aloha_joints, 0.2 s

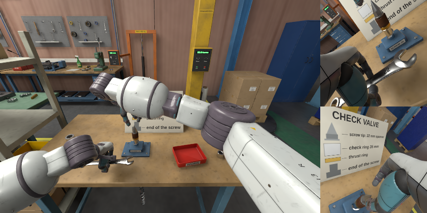R joints 110 -6 -81 75 50 -115 114, 750 235 210, 1 2 -100, 72 -70 -1, 21, tips 21 29 153, 23 87 154, 8 54 93. L joints 44 63 -30 132 31 -85 60, 593 327 52, 1 6 -100, -98 -20 -2, 6, tips 26 -39 133, 27 -77 135, 9 -55 79. Torso joints 466. Base. Camera 214 14 594, 88 13 -47, 14 -99 0
[0.774, 1.102, -0.522, 2.303, 0.539, -1.479, 1.049, 0.05, 0.026, -0.039, 0.133, 0.027, -0.077, 0.135, 0.009, -0.055, 0.079, 1.921, -0.098, -1.417, 1.305, 0.865, -2.006, 1.996, 0.18, 0.021, 0.029, 0.153, 0.023, 0.087, 0.154, 0.008, 0.054, 0.093, 0.466, 0.000, 0.000, 0.000]

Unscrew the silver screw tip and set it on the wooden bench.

[0.776, 1.103, -0.520, 2.304, 0.542, -1.480, 1.049, 0.00, 0.027, -0.048, 0.130, 0.028, -0.067, 0.130, 0.009, -0.055, 0.079, 1.977, -0.127, -1.484, 1.255, 0.977, -2.013, 2.095, 0.18, 0.021, 0.029, 0.153, 0.022, 0.087, 0.154, 0.008, 0.054, 0.093, 0.465, 0.000, 0.000, 0.000]
